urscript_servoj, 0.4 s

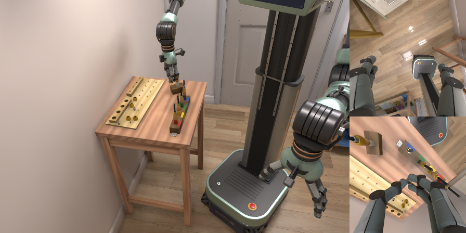R joints -44 56 120 43 -64 -48, 233 -381 177, 2 6 -100, 28 96 6, 1, tips 0 -10 146, 12 9 146, -12 8 147. L joints 22 15 86 15 -108 89, 524 334 269, 0 0 -100, 0 -100 0, 126, tips 0 75 145, 12 -74 147, -12 -74 147. Torso joints 938. Base. Camera 972 410 850, -52 -56 -65, -69 72 -6
servoj([-0.7661, 0.9831, 2.0975, 0.7578, -1.1172, -0.8337]) # right
rq_move(253) # right
set_thumb([0.000, -0.010, 0.146]) # right
set_index([0.012, 0.009, 0.146]) # right
set_middle([-0.012, 0.008, 0.147]) # right
servoj([0.3865, 0.2647, 1.5036, 0.2589, -1.8929, 1.5523]) # left
rq_move(0) # left
set_thumb([0.000, 0.075, 0.145]) # left
set_index([0.012, -0.074, 0.147]) # left
set_middle([-0.012, -0.074, 0.147]) # left
set_torso([0.938])
set_base([0.000, 0.000, 0.0000])

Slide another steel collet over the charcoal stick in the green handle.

servoj([-0.6749, 0.6998, 2.2329, 0.5827, -1.4122, -1.0560]) # right
rq_move(255) # right
set_thumb([0.000, -0.009, 0.145]) # right
set_index([0.012, 0.008, 0.146]) # right
set_middle([-0.012, 0.007, 0.146]) # right
servoj([0.3874, 0.2638, 1.5021, 0.2578, -1.8927, 1.5520]) # left
set_base([0.000, 0.000, -0.0003])
